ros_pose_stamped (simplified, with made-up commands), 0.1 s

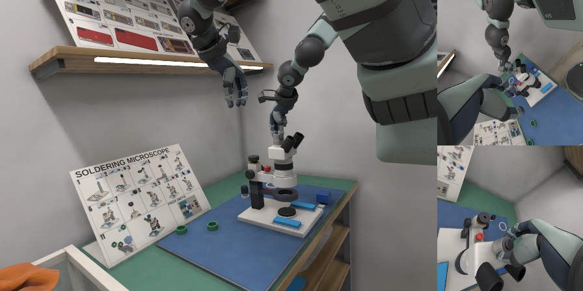R 407 -23 296, 1 0 -100, 70 -71 1, 29, tips 12 18 105, 21 60 105, 6 60 105, -9 36 46. L 396 200 414, 0 -1 -100, -8 100 -1, 30, tips 12 -18 105, 20 -60 105, 5 -61 105, -9 -34 55. Base. Camera 41 677 420, 65 -74 -18, -76 -65 -11
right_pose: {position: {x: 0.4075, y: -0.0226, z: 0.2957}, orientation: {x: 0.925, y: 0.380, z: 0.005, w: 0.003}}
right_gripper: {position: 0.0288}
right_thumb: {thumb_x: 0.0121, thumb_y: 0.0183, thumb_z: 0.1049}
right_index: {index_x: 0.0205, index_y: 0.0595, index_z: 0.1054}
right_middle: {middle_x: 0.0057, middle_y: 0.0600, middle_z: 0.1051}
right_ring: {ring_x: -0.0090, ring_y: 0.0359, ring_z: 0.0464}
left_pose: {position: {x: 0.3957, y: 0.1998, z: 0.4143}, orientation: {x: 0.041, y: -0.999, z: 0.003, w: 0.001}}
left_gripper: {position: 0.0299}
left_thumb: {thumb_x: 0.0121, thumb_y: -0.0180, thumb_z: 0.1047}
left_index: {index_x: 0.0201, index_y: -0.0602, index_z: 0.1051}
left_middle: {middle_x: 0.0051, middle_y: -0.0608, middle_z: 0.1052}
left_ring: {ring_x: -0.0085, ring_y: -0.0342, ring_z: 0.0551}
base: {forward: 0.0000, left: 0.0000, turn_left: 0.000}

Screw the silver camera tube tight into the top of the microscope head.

right_pose: {position: {x: 0.4078, y: -0.0218, z: 0.2956}, orientation: {x: 0.901, y: 0.435, z: 0.004, w: 0.003}}
right_gripper: {position: 0.0293}
right_thumb: {thumb_x: 0.0121, thumb_y: 0.0185, thumb_z: 0.1045}
right_index: {index_x: 0.0204, index_y: 0.0600, index_z: 0.1052}
right_middle: {middle_x: 0.0057, middle_y: 0.0606, middle_z: 0.1047}
right_ring: {ring_x: -0.0086, ring_y: 0.0355, ring_z: 0.0468}
left_pose: {position: {x: 0.3959, y: 0.2000, z: 0.4142}, orientation: {x: 0.041, y: -0.999, z: 0.003, w: 0.001}}
left_gripper: {position: 0.0300}
left_thumb: {thumb_x: 0.0123, thumb_y: -0.0180, thumb_z: 0.1047}
left_index: {index_x: 0.0202, index_y: -0.0600, index_z: 0.1050}
left_middle: {middle_x: 0.0046, middle_y: -0.0606, middle_z: 0.1052}
left_ring: {ring_x: -0.0085, ring_y: -0.0342, ring_z: 0.0552}
base: {forward: 0.0001, left: 0.0000, turn_left: 0.000}
